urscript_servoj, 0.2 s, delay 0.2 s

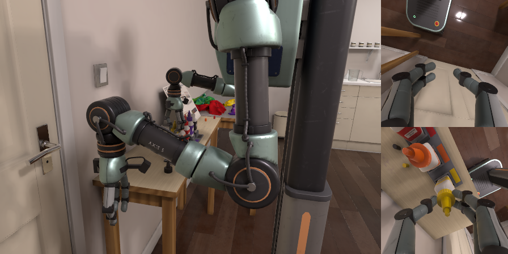R joints -6 39 113 39 -102 -138, 385 -380 150, 0 0 -100, -88 47 0, 25, tips 0 -20 145, 12 22 146, -12 21 146. L joints -13 6 126 6 -112 -74, 328 253 135, 0 0 -100, -22 98 0, 34, tips 0 26 145, 12 -25 146, -12 -25 146. Torso joints 846. Base. Camera 29 759 513, 23 -93 -28, -97 -24 2
servoj([-0.1000, 0.6760, 1.9645, 0.6892, -1.7763, -2.4022]) # right
rq_move(205) # right
set_thumb([0.000, -0.020, 0.145]) # right
set_index([0.012, 0.022, 0.146]) # right
set_middle([-0.012, 0.021, 0.146]) # right
servoj([-0.2356, 0.1001, 2.1973, 0.1061, -1.9619, -1.2862]) # left
rq_move(187) # left
set_thumb([0.000, 0.026, 0.145]) # left
set_index([0.012, -0.025, 0.146]) # left
set_middle([-0.012, -0.025, 0.146]) # left
set_torso([0.846])
set_base([0.000, 0.000, 0.0000])

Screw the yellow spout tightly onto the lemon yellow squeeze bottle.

servoj([-0.1029, 0.6727, 1.9581, 0.6862, -1.7707, -2.1537]) # right
rq_move(235) # right
set_thumb([0.000, 0.008, 0.132]) # right
set_index([0.012, -0.001, 0.137]) # right
set_middle([-0.012, -0.002, 0.137]) # right
rq_move(186) # left
set_middle([-0.012, -0.026, 0.146]) # left
set_base([0.000, 0.000, 0.0001])
